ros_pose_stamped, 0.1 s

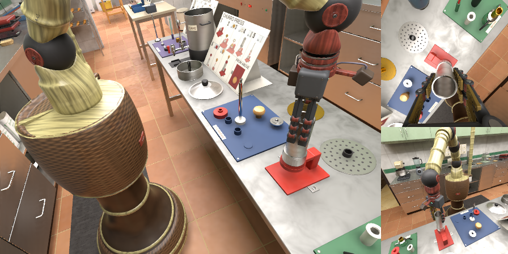R 716 -173 184, 0 0 -100, -48 -88 0, 50. Base. Camera 518 -597 584, -14 75 -65, 99 6 -14
pose: {position: {x: 0.7162, y: -0.1730, z: 0.1841}, orientation: {x: -0.969, y: 0.247, z: 0.001, w: 0.002}}
gripper: {position: 0.0500}
base: {forward: 0.0000, left: 0.0000, turn_left: 0.000}

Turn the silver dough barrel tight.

pose: {position: {x: 0.7158, y: -0.1729, z: 0.1840}, orientation: {x: -0.898, y: 0.439, z: 0.002, w: 0.002}}
gripper: {position: 0.0390}
